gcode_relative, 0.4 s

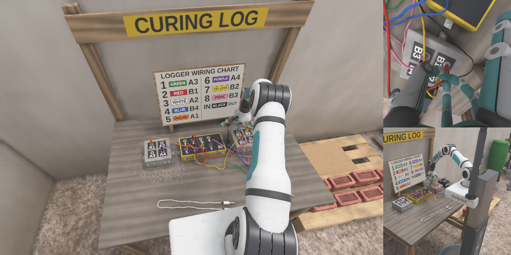R 678 -244 125, 1 -1 -100, 88 -47 1, 1, tips 0 -7 134, 113 -37 129, 6 6 135, -6 7 135, -111 -37 130. Base. Camera 19 172 976, 63 -12 -76, -18 -98 0

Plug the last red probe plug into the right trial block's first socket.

G91 G1 X-0.2 Y0.1 Z-16.2 A0.0 B0.0 C0.0 S0.0
M100 (thumb) 0.0 6.6 -7.0
M100 (index) -3.0 1.0 2.8
M100 (middle) -4.3 -6.4 -7.7
M100 (ring) 3.6 -5.7 -6.9
M100 (little) 3.2 0.7 3.1
